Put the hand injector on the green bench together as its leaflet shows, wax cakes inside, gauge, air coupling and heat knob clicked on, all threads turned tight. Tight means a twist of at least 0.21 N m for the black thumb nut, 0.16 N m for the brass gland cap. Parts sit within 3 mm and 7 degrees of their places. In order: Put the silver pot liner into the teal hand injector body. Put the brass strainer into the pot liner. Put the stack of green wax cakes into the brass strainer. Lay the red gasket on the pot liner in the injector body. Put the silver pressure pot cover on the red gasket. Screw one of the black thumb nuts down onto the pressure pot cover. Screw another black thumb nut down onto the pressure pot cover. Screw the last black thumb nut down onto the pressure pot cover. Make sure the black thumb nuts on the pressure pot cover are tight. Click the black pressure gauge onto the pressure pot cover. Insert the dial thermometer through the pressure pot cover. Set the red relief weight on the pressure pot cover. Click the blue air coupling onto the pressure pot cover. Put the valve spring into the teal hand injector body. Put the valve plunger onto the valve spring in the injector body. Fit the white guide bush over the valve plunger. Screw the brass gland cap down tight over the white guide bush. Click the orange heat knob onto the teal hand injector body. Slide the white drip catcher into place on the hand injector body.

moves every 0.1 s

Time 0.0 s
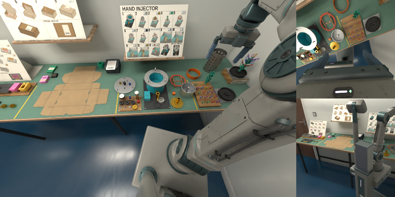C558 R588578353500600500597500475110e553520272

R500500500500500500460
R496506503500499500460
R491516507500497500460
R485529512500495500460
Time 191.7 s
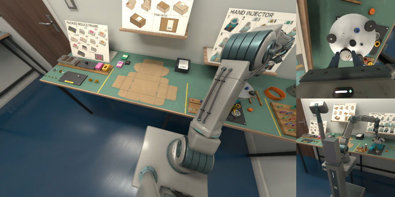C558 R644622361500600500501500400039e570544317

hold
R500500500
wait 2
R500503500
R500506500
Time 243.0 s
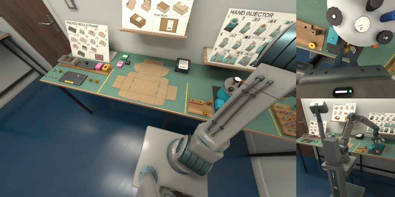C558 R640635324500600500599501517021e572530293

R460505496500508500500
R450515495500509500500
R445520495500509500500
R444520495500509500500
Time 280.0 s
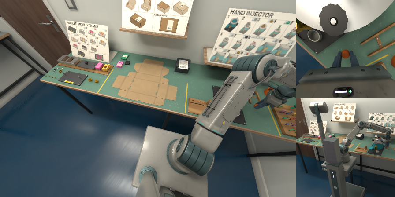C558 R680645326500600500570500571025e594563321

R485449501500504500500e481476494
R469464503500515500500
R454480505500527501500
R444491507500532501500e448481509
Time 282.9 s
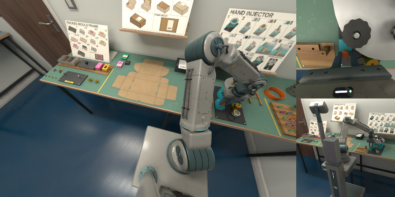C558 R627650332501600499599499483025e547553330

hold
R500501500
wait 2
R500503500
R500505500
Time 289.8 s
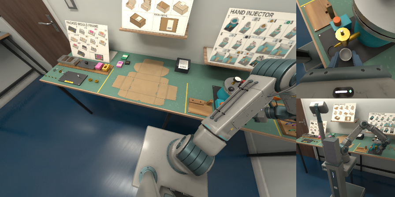C558 R650655318455582535563502577040e603560310

R497498496499495500500
R496500496501496500500
R495501496502497500500
R495501496502497500500
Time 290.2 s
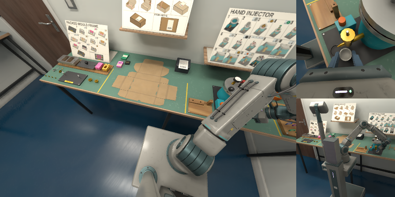C558 R649655316452582533558501581040e603559310

R495500497501500499500
R495500498500505500500
R496500498500508500500
R497500498500509500500e495495500
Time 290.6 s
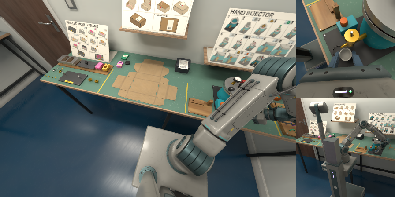C558 R647655315454582536562500578040e602557309

R496499498500509500500
R496500499500509500500
R496500499500509500500
R496500499500510500500
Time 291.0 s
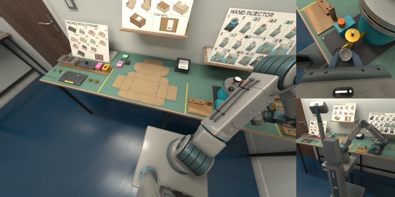C558 R645655315460582542572500569040e600555308

R496500498500510500500
R497500498500509500500
R497499498500509500500
R496499499500509500500e493495501
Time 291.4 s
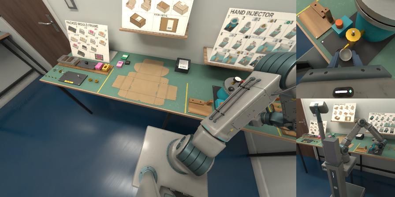C558 R644655314466582547581500558040e598552307

R496500499500510500500
R497500499500510500500
R497500498500510500500
R496500498500509500500
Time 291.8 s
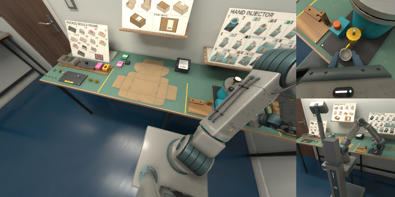C558 R642655313473582552589500545040e595549307

R496500499500509500500
R497500499500510500500
R497500498499510500500
R496500498499509500500
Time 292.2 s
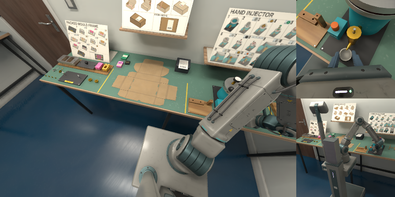C558 R641655313481582554595500532040e592547306

R497500499500507500500
hold
hold
hold
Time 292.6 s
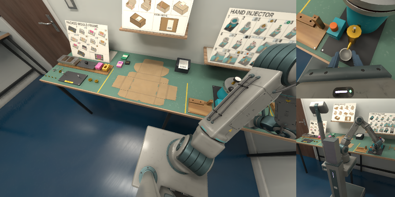C558 R640655312485582555596500526040e591545305

hold
R500500501
R500501501
R500503501
R500504500501500501500
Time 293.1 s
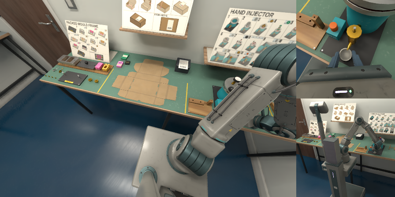C558 R640656313484582555596500526040e591546306

R500504500e503505504
R500503500500500500500
hold
hold
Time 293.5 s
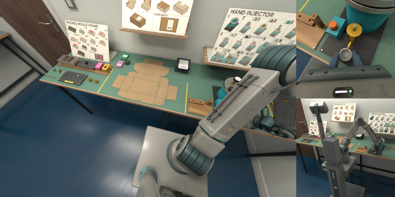C558 R640657313484581556596501526040e592547307

R500501501500500500510
hold
hold
hold
R500497499
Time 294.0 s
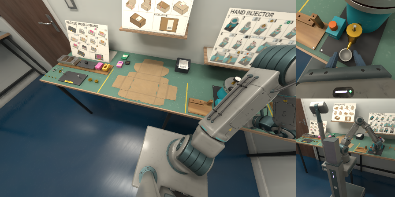C558 R640657313484582556596501526050e592547307

R500488499
R500477500
R500466500
R500460500e479479487
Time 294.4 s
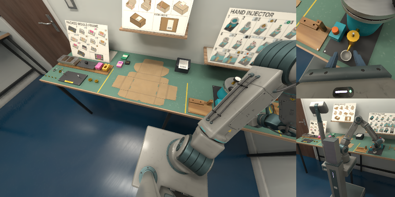C558 R640648313484582556596501526050e587542303

R500459499e478480487
R500461500e480482486
R500468500e484486488
R500477500
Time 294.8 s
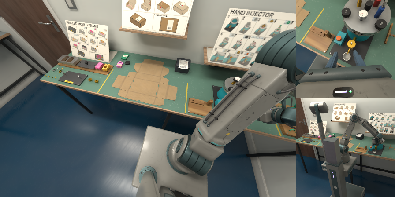C558 R640632313484582556597501526050e579534298

R500489501
hold
R500500500
hold
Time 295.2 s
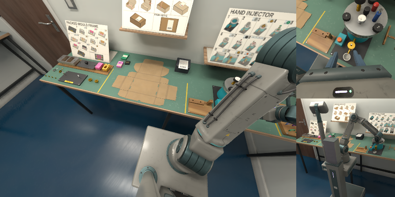C558 R640629313484582556596501526050e577533296

hold
hold
hold
hold
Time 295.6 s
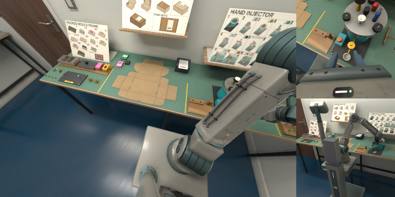C558 R640629313484581556596501526050e578533296

hold
hold
hold
hold
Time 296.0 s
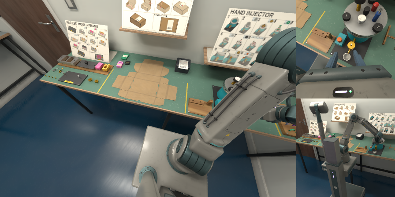C558 R640629313484581556596501526050e578533296

done
